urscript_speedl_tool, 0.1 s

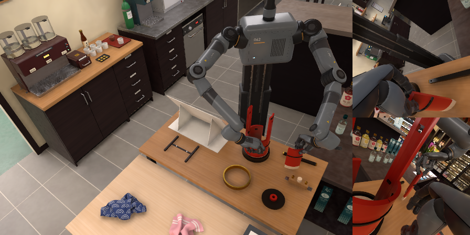R 296 1208 972, 20 98 5, 96 -18 -22, 32, tips 16 22 124, 26 71 125, 6 71 125, -13 41 66. L 524 1188 935, -37 93 -2, 4 -1 -100, 4, tips 16 -35 123, 24 -56 125, 6 -56 124, -13 -42 57. Base. Camera 1361, -8 68 73, 99 12 0

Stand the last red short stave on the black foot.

speedl(in_tool([0.000, 0.000, 0.000, 0.00, 0.00, 0.00]), a=5) # right
rq_move(169) # right
set_thumb([0.000, 0.000, 0.000]) # right
set_index([0.000, 0.000, 0.000]) # right
set_middle([0.000, 0.000, 0.000]) # right
set_ring([0.000, 0.000, 0.000]) # right
speedl(in_tool([-0.036, 0.009, -0.077, 0.00, 0.26, -0.47]), a=5) # left
rq_move(255) # left
set_thumb([0.000, 0.000, 0.000]) # left
set_index([0.000, 0.000, 0.000]) # left
set_middle([0.000, 0.000, 0.000]) # left
set_ring([0.000, 0.000, 0.000]) # left
set_base([0.000, 0.000, 0.00])
